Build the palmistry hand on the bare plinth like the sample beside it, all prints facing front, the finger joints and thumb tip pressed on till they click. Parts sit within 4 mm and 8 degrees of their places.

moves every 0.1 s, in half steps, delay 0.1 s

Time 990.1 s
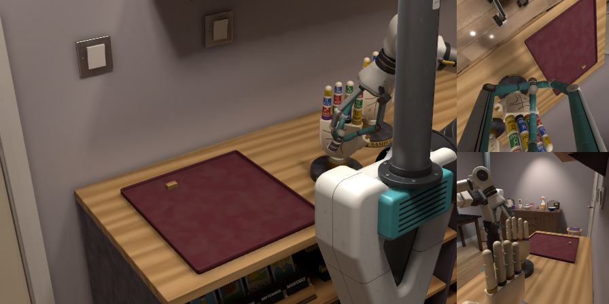C530 R568675574460590517424457548016t500486697i513507698m486508698e678638529

R629480552491534531500e538600392
R625482554491532531500e526582404
R615484552492530529500e516568423
R584496543494524523500e508548445
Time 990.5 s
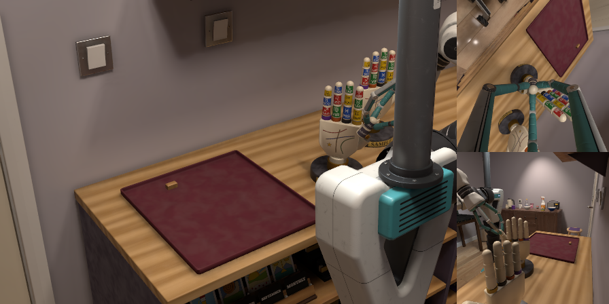C530 R588671583448582522443447563016t500486697i513507698m486507698e685654511

R550508533495518516500e502532468
R521512521
hold
hold
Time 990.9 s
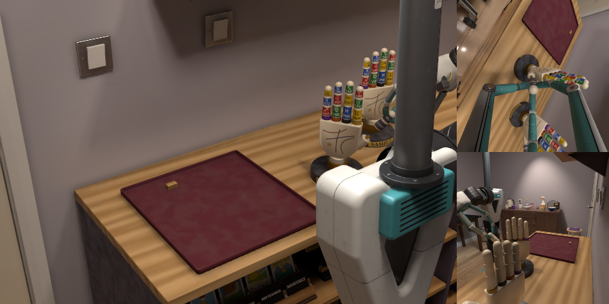C530 R599671590442577526457444571016t500486697i512507698m486507698e686660505

hold
hold
R498498496
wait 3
R498496496
hold
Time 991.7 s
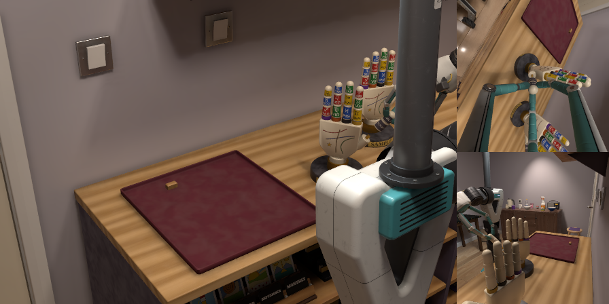C530 R599672590442577526458444571016t500486697i512507698m486507698e686661504

hold
hold
Rt500514496i479488491m522489491
hold
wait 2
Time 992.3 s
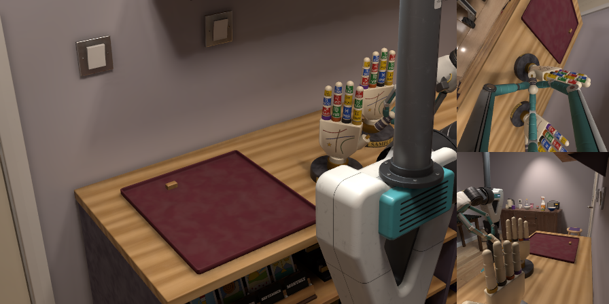C530 R599671590442577526457444571016t500486698i513507698m486507698e686660504

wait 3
R490508494500502500500
R479520490501502497500
R474528493
R474530497
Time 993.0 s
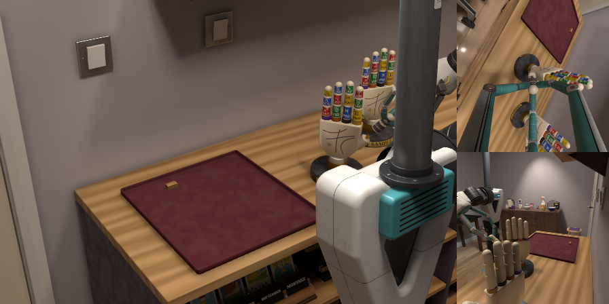C530 R597673590442577526458444571016t500486698i513507698m486507698e686660504

R479524502
R483520502
R486516503
R488514499t500514495m521488491
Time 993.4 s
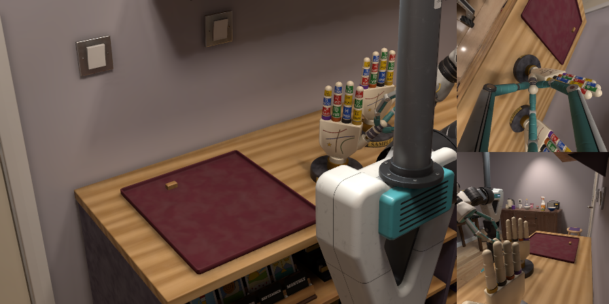C530 R594678590443578527457444571016t500486698i513507698m486507698e686659504

R491508500
R495502498500502500500
hold
hold
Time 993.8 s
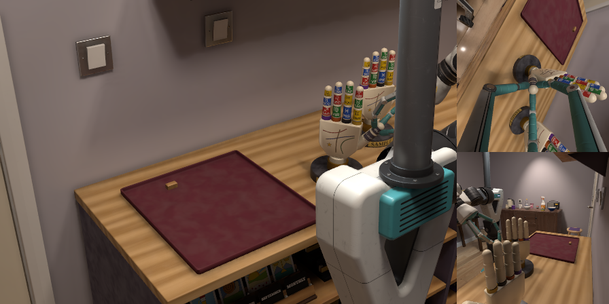C530 R593679591443578527458444571016t500486698i513507698m486507698e686659504

hold
Rt500511497i483492494m516491494
Rt500504499i494497498m505497498
Rt500499500i501500500m499500500
Rt500499500i501500500m499501500
Rt500498500i501501500m499501500
Rt500498500i502501500m499501500
R499498498t500497500i503502500m498501500
Rt500498500i502501500
Rt500497500i502502500m498501500
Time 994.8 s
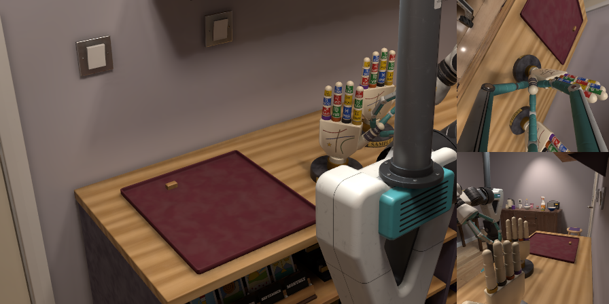C530 R593680591443578527458444572025t500482698i517509698m483509699e686659504

Rt500497501i502502501m498502501
Rt500497501i502502501
Rt500497501i502501501m498501501
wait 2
R512480492t500494500i505503500m495503500e498512496
R527460487t500489500i510506500m490506499e497514495
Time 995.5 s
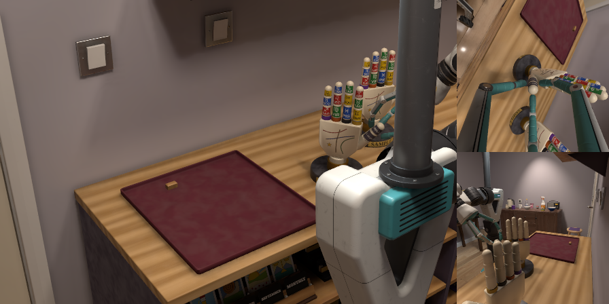C530 R593680591443578527458444572033t500477699i520511699m480511700e686659504

R544436481t500486500i513508500m487508499e498514492
R555422475m491506500e499508494
R553424476e500504496
R543436479e501502497
